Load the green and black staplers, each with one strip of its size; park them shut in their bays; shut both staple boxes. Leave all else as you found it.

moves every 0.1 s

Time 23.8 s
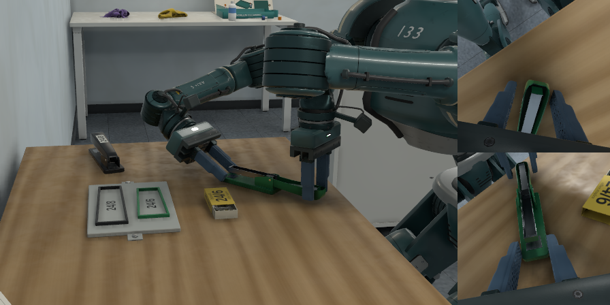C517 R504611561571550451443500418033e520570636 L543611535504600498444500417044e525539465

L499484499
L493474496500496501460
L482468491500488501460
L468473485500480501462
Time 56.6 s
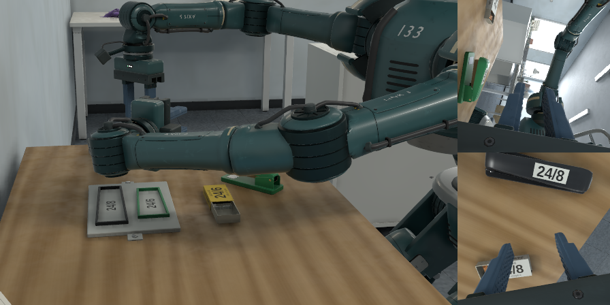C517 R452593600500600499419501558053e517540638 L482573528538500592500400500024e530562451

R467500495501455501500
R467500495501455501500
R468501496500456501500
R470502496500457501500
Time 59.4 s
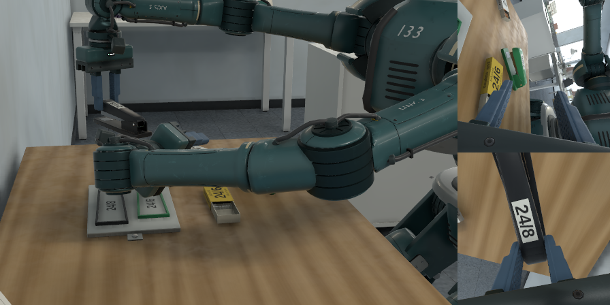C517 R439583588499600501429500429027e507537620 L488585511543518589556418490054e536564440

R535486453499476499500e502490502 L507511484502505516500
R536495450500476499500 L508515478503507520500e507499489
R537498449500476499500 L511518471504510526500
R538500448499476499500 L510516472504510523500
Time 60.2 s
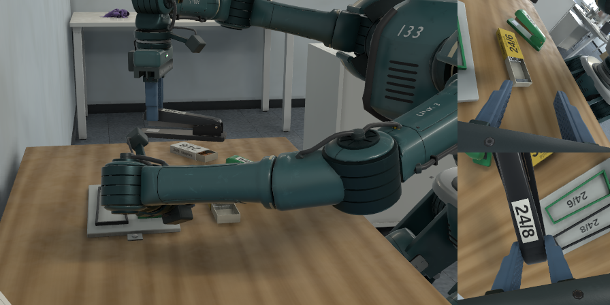C517 R470579546499600500491500400027e505533612 L495597492546536581587462468054e543565431

R537499450499477499500 L514524461505519529500
R536499450499477500500 L513521465505518527500
R537500450500476500500 L510516474504514520500
R537500450500476499500 L505509486502507511500
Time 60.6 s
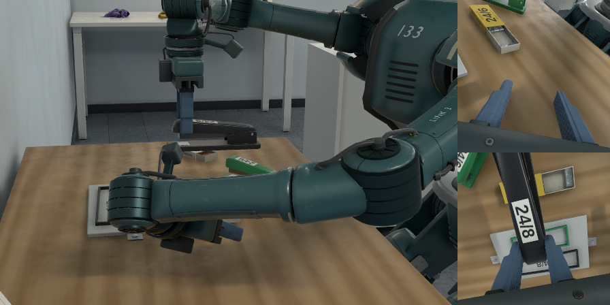C517 R485579525499600500525500403027e502533597 L500605478548549573584497446054e547566426

R537500450500476499500 L501503495
R535506452499477500500 L500500500500501500500
R534515453499475500500e504503457
R529529460500475499500 L500500500500500500500
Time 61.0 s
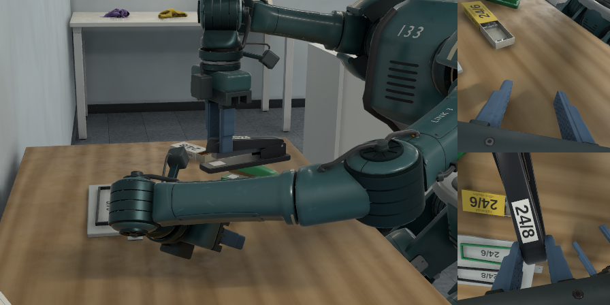C517 R500582504499600500558500419027e503534579 L501606477549550572583500444054e548566426

R524540467500476499500
R520545474500479500500
R515541480499482500500
R509532488499489500500
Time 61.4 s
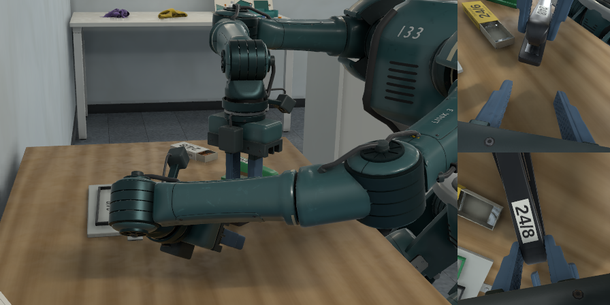C517 R509600492500600500580500441027e505542567 L501606477548550572583500444054e548566426

R504524495500495500500
R501512499
hold
R500501500
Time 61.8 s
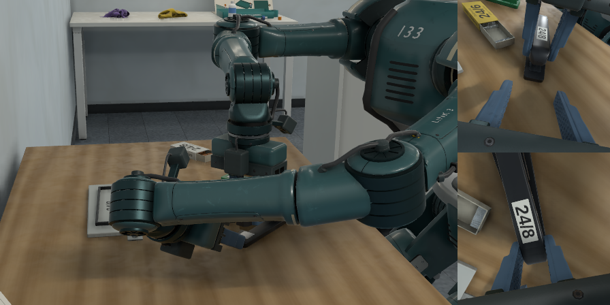C517 R510606491500600500583500444027e505546565 L501606477548550572583500444054e548566426

hold
L501501501
L505504507500499500500
L509507514e505501495
L513509518500499500500
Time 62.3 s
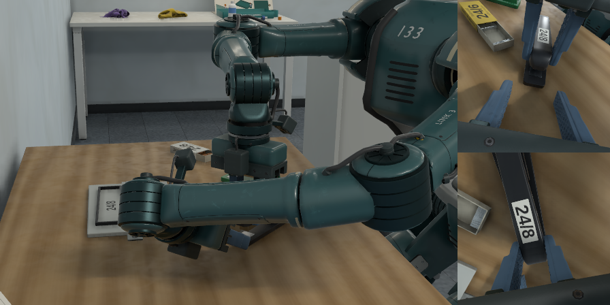C517 R510606491500600500583500444027e505546565 L503608481548550572583500445054e549567425

L514509519500499500500
L512507517
L509503514500499500466
L505502508
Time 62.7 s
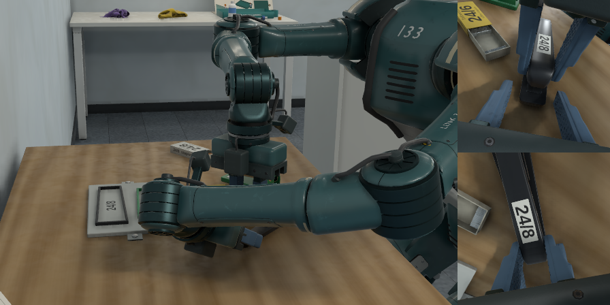C517 R510606491500600500583500444027e505546565 L508611488547550573584500446050e552568423

L502501504
hold
L500500501
hold
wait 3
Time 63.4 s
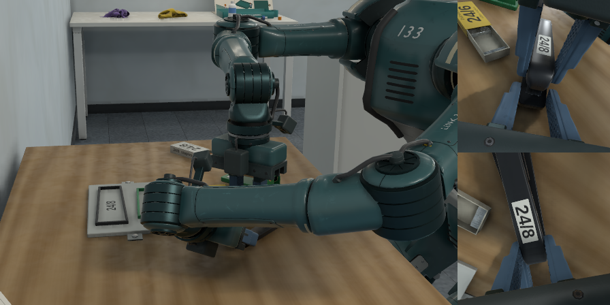C517 R510606491500600500583500444027e505546565 L508611488547550573584500446033e552569423

R500497501500499499506
R501493501501499498500
R502487502503499497500
R503481504504500497500
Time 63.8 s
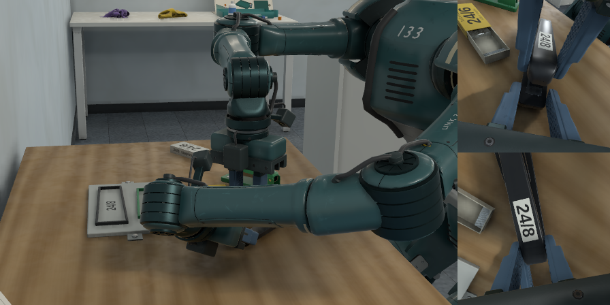C517 R510603492502600503584500445028e506545565 L508611488547550573584500446033e552569423

R505474508505500496500
R508471512507500495500
R512469517508501494500
R515470521509500494500
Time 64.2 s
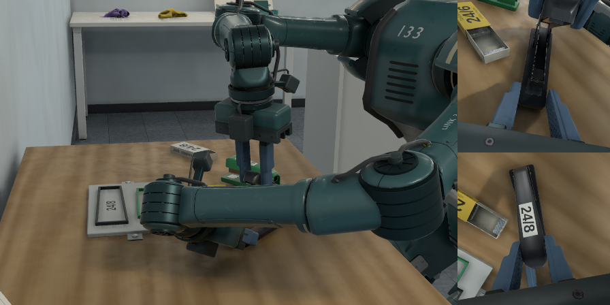C517 R514590497507599512583501445028e506539565 L508611488547550573584500446033e552569423

R517473526509500493500e499484509
R519477529509500493500e499480513
R521482532509500493500e500478513
R522487534510500493500e501478514
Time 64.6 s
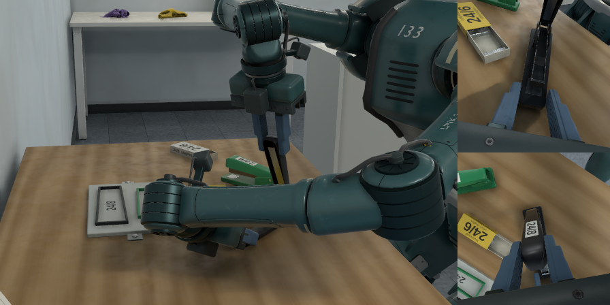C517 R522581510516596524583500445028e506530570 L508611489547550573584500446033e552569423

R523494535510500493500e499487516
R523500535509500494500e499490515
R522506534509500493500e500490514 L500500499
R522512534509500493500
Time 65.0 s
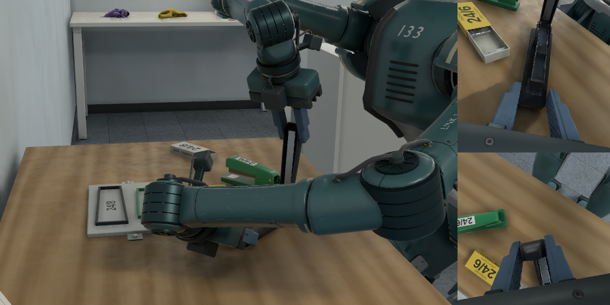C517 R532581524524590535584499445028e505524577 L508611489547550573584500446033e552569423

R521518532510500494500
R519523529509501495500
R516528525507501495500
R514532522e495516510
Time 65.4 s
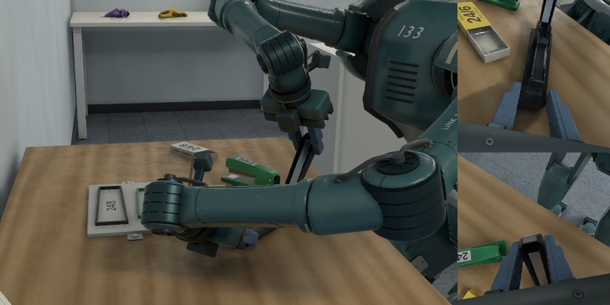C517 R540591536530584545584499446028e503529582 L508611488547550573584500446033e552569423

R510536517490501507500e496512523
R507538513477501517500e496509539
R504534507473501518500
R502527503478501514500
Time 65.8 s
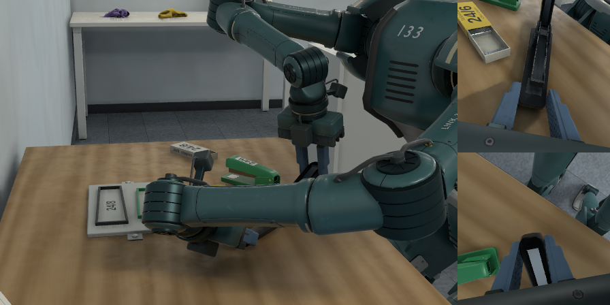C517 R542606541511598517584500445028e502533594 L508611489546550573585500447033e552569423

R501520500484501510500
R501514500489500507500
R500507500494500503500
R500502500
